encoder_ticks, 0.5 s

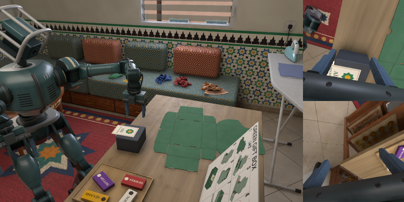R joints 112 60 -99 125 -96 82 -114, 435 -223 149, 38 0 -93, 0 100 0, 110. L joints 89 60 -78 98 91 -102 -25, 466 321 121, -1 0 -100, 89 45 0, 76. Torso joints 290. Base. Camera 1229 -340 725, -62 63 -47, 72 69 -2
3324,2726,918,3473,961,2984,751,110,3064,2726,1166,3158,3088,886,1762,76,290,0,0,2048

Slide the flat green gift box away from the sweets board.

3323,2726,918,3473,961,2983,751,110,2995,2726,1111,3168,3038,995,1767,76,290,0,0,2048
